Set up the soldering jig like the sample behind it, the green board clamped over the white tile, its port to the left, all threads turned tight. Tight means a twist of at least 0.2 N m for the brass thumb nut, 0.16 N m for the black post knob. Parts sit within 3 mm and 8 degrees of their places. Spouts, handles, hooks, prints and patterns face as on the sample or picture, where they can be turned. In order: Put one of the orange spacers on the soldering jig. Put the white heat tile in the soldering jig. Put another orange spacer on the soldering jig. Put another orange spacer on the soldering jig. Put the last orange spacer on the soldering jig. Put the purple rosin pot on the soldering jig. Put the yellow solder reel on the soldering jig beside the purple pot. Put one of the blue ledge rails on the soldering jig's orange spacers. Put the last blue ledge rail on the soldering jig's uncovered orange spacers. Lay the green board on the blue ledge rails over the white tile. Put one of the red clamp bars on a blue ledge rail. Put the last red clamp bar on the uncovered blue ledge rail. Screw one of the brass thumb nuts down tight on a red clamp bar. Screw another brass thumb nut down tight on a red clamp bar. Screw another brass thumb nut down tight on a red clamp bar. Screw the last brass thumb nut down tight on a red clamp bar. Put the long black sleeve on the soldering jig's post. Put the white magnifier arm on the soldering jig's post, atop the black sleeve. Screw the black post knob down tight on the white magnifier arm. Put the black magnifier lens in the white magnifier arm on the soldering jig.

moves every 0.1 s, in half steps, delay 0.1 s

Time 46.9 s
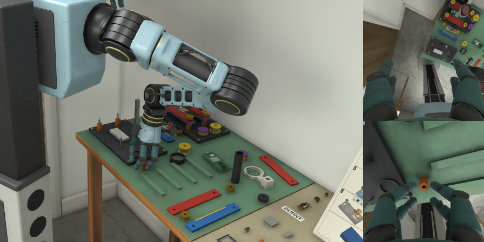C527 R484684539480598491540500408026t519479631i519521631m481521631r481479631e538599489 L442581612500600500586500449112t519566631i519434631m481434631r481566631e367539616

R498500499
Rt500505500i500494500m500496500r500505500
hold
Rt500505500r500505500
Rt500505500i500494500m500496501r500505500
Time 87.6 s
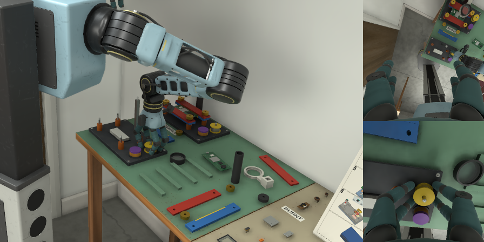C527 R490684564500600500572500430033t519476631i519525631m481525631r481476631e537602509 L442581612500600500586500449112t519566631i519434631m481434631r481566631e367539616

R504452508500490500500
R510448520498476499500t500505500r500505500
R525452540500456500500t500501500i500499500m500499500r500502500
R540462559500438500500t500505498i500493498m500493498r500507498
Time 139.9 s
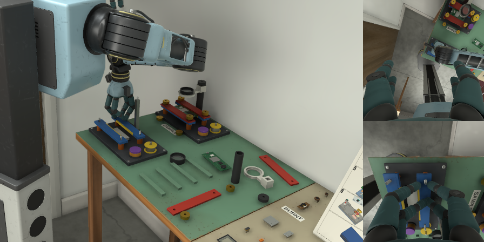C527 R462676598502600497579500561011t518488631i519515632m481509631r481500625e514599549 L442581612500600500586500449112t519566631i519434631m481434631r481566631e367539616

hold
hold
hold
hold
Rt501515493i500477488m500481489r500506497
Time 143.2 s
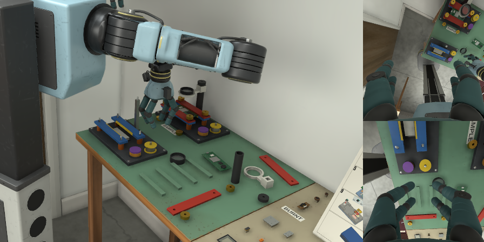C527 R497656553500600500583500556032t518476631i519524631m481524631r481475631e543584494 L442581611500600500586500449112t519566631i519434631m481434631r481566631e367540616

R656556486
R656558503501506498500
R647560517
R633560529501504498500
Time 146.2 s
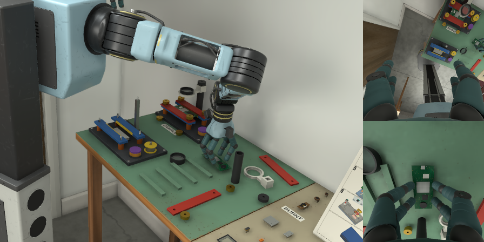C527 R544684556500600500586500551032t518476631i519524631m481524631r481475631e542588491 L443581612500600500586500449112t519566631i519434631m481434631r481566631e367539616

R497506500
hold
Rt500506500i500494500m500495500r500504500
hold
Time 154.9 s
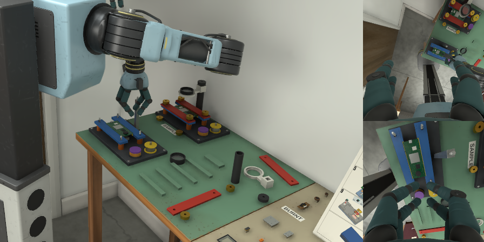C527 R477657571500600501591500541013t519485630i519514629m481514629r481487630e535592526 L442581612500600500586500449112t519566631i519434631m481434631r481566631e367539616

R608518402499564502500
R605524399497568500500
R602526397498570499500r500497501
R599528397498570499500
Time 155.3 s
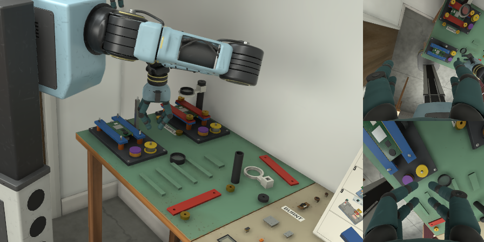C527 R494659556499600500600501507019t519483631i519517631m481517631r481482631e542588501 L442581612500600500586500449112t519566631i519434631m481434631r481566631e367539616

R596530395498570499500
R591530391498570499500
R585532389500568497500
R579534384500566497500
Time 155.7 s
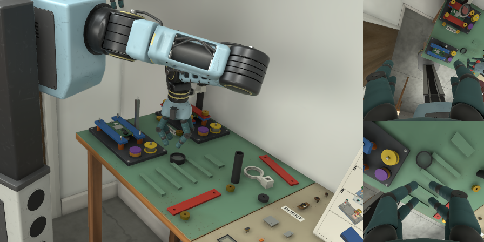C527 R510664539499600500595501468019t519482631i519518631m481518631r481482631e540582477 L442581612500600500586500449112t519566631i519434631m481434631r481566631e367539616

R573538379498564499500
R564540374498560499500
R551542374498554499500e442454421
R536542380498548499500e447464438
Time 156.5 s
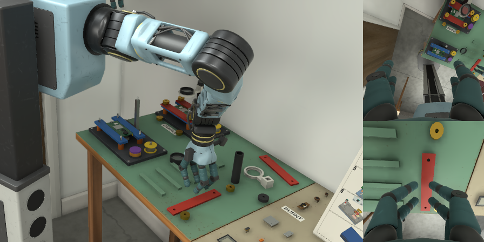C527 R525678504500600500564500423020t519482631i519518631m481518631r481482631e524569450 L442581611500600500586500449112t519566631i519434631m481434631r481566631e367540616

R499526489
R498514496
hold
hold
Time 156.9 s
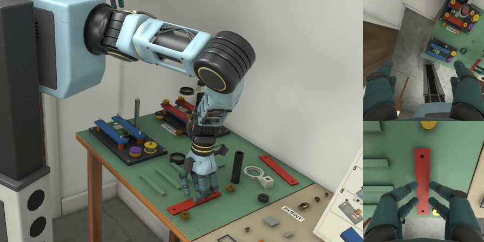C527 R525682502499600500561500421020t519482631i519518631m481518631r481482631e525570451 L443581612500600500586500449112t519566631i519434631m481434631r481566631e367540616

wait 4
R497498500
R496498502
hold
hold
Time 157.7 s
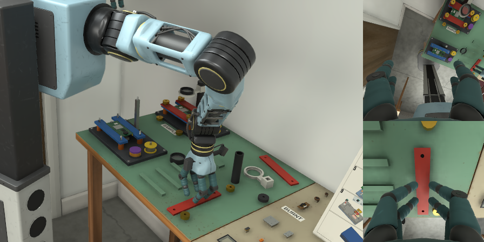C527 R525682502500600500561500421020t519482631i519518631m481518631r481482631e525570451 L443581612500600500586500449112t519566631i519434631m481434631r481566631e367539616

hold
hold
R498504499
R497510498
R496516499
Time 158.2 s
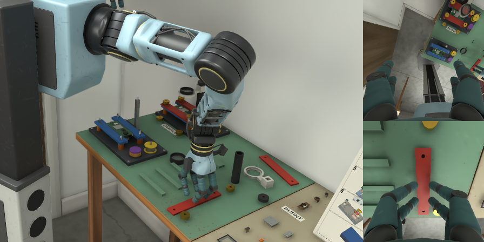C527 R525683502500600500561500421020t519482631i519518631m481518631r481482631e526570451 L443581612500600500586500449112t519566631i519434631m481434631r481566631e367539616

R496518499
R497518500501502498500
R497516500
R498512499
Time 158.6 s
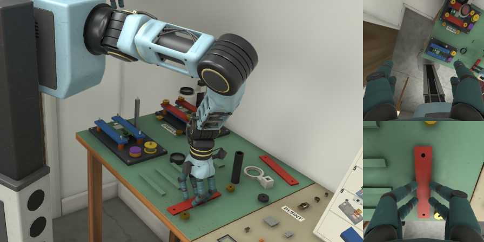C527 R525686502500600500561500421020t519482631i519518631m481518631r481482631e527572453 L443581612500600500586500449112t519566631i519434631m481434631r481566631e367539616

hold
R498506499
hold
Rt500504500i500495500m500495500r500505500
hold
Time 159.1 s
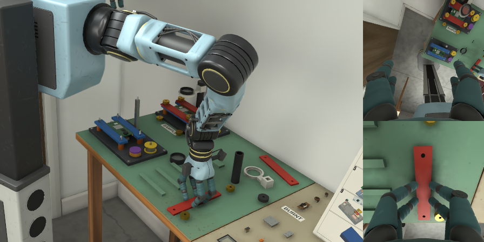C527 R525686502500600500561500421019t519483631i519518631m481518631r481482631e528572454 L442581612500600500586500449112t519566631i519434631m481434631r481566631e367539616

Rr500505500
Rt500505500i500494500m500494500r500506500
Rt500504500r500507499
Rt500499500i500494500m500493499r500507499
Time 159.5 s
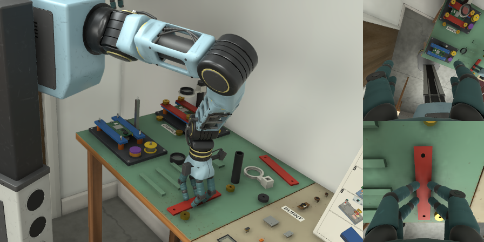C527 R525686503500600500561500421013t519486631i519515631m481517632r481483632e528572454 L442581612500600500586500449112t519566631i519434631m481434631r481566631e367540616

Ri500499500m500492499r500508499
Rt500502499i500497499m500497499r500503499
Rt500508497i500488495m500488495r500512495
Rt500514494i500479490m500480490r500520490
R498508499500500500500t500518492i500473486m500474486r500526486
Rm500474487
hold
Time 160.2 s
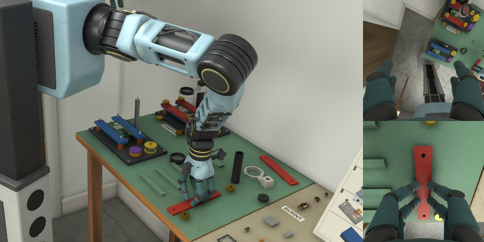C527 R525686503500600500561500421013t519486631i519515632m481515632r481486632e528572454 L442581612500600500586500449112t519566631i519434631m481434631r481566631e367540616

hold
R498492499500498500500
R499474504500496500500
R496456528500488500500
R489444555500480500500
R473442589500468500500
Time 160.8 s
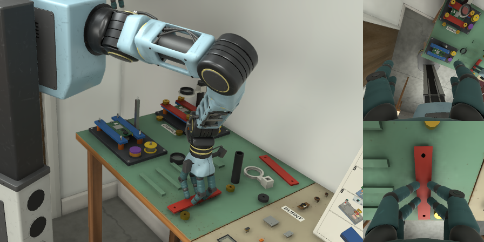C527 R525683504500600500562500422013t519486631i519515632m481515632r481486632e527571453 L443581612500600500586500449112t519566631i519434631m481434631r481566631e367540616

R456444613500456500500
R439448625500446500500
R425452627500440500500
R413454623500434500500
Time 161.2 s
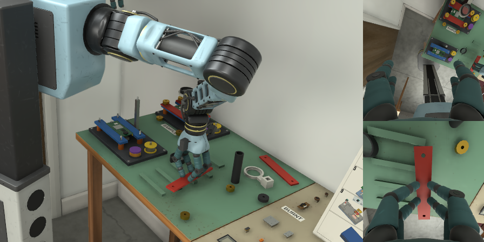C527 R520675519500600500577500437013t519486631i519515632m481515632r481486632e531575459 L442581612500600500586500449112t519566631i519434631m481434631r481566631e367539616

R404458615500432500500
R396460609500428500500e544550642
R393464604502428501500e531544654
R388466600500426500500
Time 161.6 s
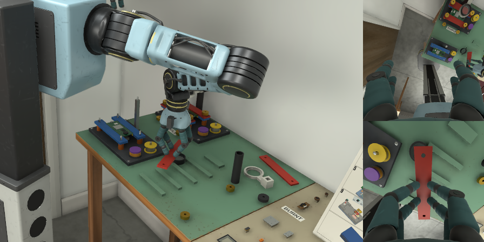C527 R506668538500600499595500469013t519486631i519515632m481515632r481486632e540584477 L443581612500600500586500449112t519566631i519434631m481434631r481566631e367539616

R384468595500426500500
R378470593500428500500
R375474590502430501500
R373478590502432501500
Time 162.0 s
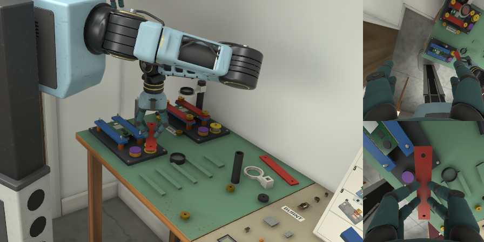C527 R488663554501600499600499509013t519486631i519515632m481515632r481486632e542590504 L443581612500600500586500449112t519566631i519434631m481434631r481566631e367539616

R371484589502436501500e435516663
R376494586502442501500
R386506580502450501500
R408522565502462501500
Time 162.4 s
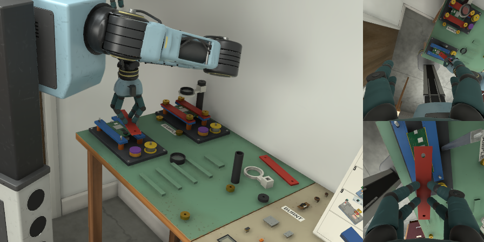C527 R468660568501600499590499543013t519486631i519515632m481515632r481486632e532593530 L442581612500600500586500449112t519566631i519434631m481434631r481566631e367539616

R433536549502472501500
R461542527503482502500
R482542514
R495530503
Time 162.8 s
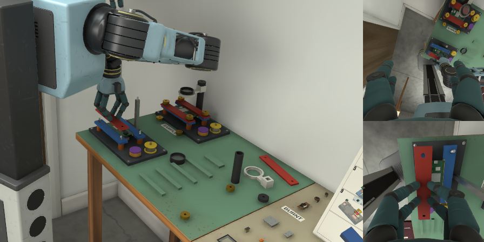C527 R456665578501600499581500559013t519486631i519515632m481515632r481486632e522596543 L442581612500600500586500449112t519566631i519434631m481434631r481566631e367539616

hold
hold
hold
hold
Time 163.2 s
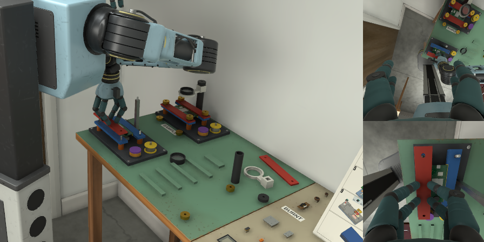C527 R455669578500600500580500560013t519486631i519515632m481515632r481486632e521598543 L442581612500600500586500449112t519566631i519434631m481434631r481566631e367539616

R500500497
hold
R501500496
R501500496
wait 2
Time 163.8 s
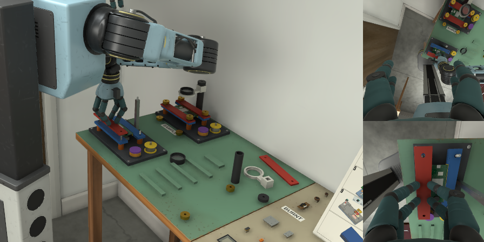C527 R455669578500600500580500560013t519486631i519515632m481515632r481486632e521598543 L442581612500600500586500449112t519566631i519434631m481434631r481566631e367539616

R500500497
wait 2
R500504497
R501508498
R501512498
R501514498
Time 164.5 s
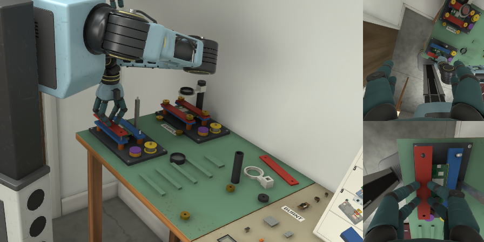C527 R455670578500600500580500560013t519486631i519515632m481515632r481486632e521598543 L442581612500600500586500449112t519566631i519434631m481434631r481566631e367539616

R500516497
R500516497
R498516499500500500500
R498516499
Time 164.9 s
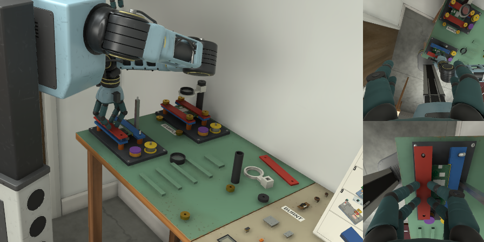C527 R455672578500600500580500560013t519486631i519515632m481515632r481486632e521600542 L442581612500600500586500449112t519566631i519434631m481434631r481566631e367539616

R498516499
R500514497
hold
hold
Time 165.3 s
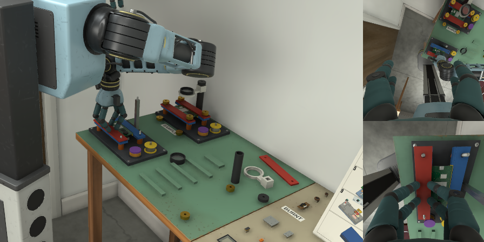C527 R455675578500600500580500560013t519486631i519515632m481515632r481486632e520601543 L442581612500600500586500449112t519566631i519434631m481434631r481566631e367539616

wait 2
Rt500517493i500474487r500526487
Rt500511495i500481491m500481491r500518491
Rt500501499i500495497m500495497r500504497
Rt500493500i500506499m500506499r500493499
Rt500492501i500508500m500508500r500491500
Rt500491500i500509500m500509500r500491500
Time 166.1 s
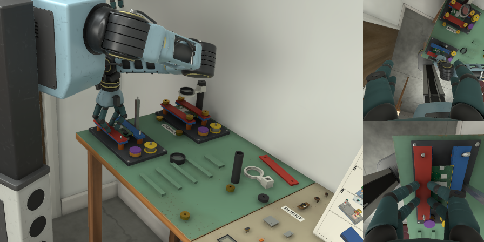C527 R455675578500600500580500560016t519484630i519516630m481516630r481484630e520601542 L442581612500600500586500449112t519566631i519434631m481434631r481566631e367539616

Rt500495500
Rt500499500i500502500m500502500r500498500
hold
Rm500499500r500501500
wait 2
R501484498500502500500t500502500i500498500m500498500r500502500
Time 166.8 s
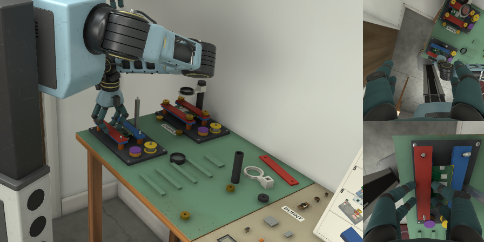C527 R455675578500600500580500560029t519478631i519523631m481522631r481478631e520601542 L442581612500600500586500449112t519566631i519434631m481434631r481566631e367539616

R508468496500506500500t500507498i500490497m500491497r500509497
R530458491500516500500t500503499i500497499m500497499r500503499
R556454483500528500500t500508498i500488497m500488497r500512497
R588460475500544500500t500501500i500499500m500499500r500501500
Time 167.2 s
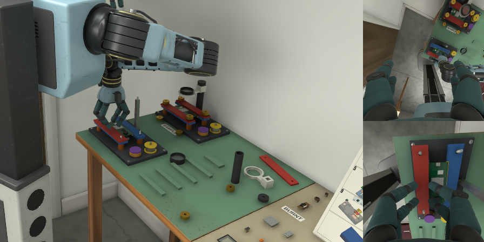C527 R458671577500600500583500556019t519482630i519517629m481517629r481483629e522599542 L442581612500600500586500449112t519566631i519434631m481434631r481566631e367539616

R612468468500558500500t500507498i500490497m500490497r500510497
R627476465500570500500t500497501i500505502m500505502r500495502
R634482463498576499500
R634488463498582499500t500495502
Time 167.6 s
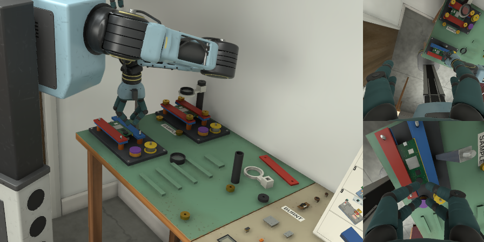C527 R475666573500600500596500528012t519485629i519513629m481513629r481487629e532595529 L442581612500600500586500449112t519566631i519434631m481434631r481566631e367539616

R634490463498586499500
R631494463498590499500m500501501
R628496464498592499500
R625498464500594497500
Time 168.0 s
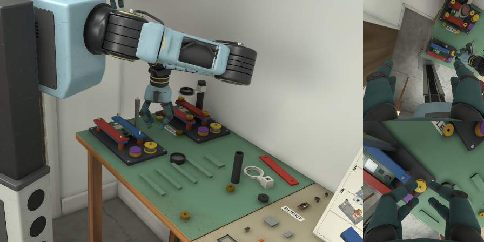C527 R496664568499600500598501481020t519482631i519518631m481518631r481482631e540591510 L442581612500600500586500449112t519566631i519434631m481434631r481566631e367539616

R624498465500594497500
R624500465500594497500
R623500467500594497500
R620502467500594500500
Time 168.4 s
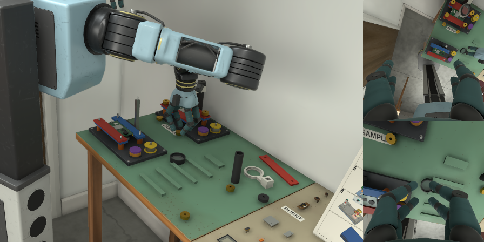C527 R516664563500600500576500435020t519482631i519518631m481518631r481482631e542588495 L442581612500600500586500449112t519566631i519434631m481434631r481566631e367539616

R618502466500594500500
R618502466500594500500
R618502466500596497500
R621504466500596497500
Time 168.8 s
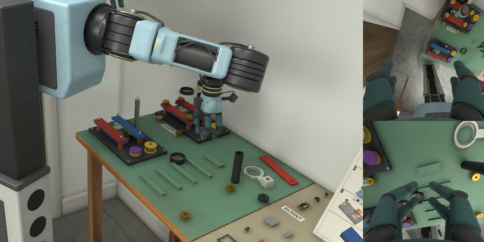C527 R535665558499600500533500406021t519482631i519518631m481518631r481482631e542585486 L442581612500600500586500449112t519566631i519434631m481434631r481566631e367539616

R621506466500596497500
R624508465498594499500
R627510465500592497500e502494504
R627512465500590497500
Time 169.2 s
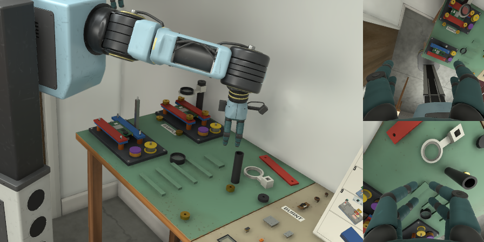C527 R555666552499600499481499402021t519482631i519518631m481518631r481482631e541584482 L443581612500600500586500449112t519566631i519434631m481434631r481566631e367539616

R628514466501588498500
R630518465501586498500
R630522465500582497500
R624528465500574497500
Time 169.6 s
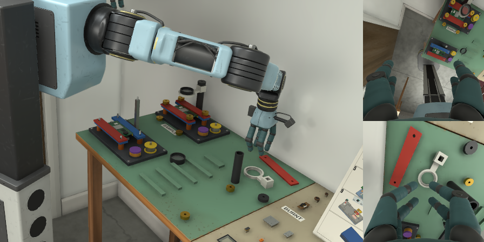C527 R576669547499600500437499422021t519482631i519518631m481518631r481482631e542584484 L443581612500600500586500449112t519566631i519434631m481434631r481566631e367539616

R614536468500566497500
R594546475500554497500
R569552481500542497500
R541550487500528497500
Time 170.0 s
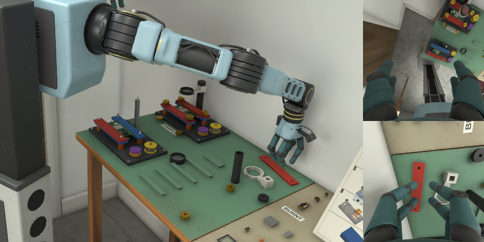C527 R594675542499600500414499449021t519482631i519518631m481518631r481482631e542589494 L443581612500600500586500449112t519566631i519434631m481434631r481566631e367539616

R521544493500516497500
R505530497
hold
hold
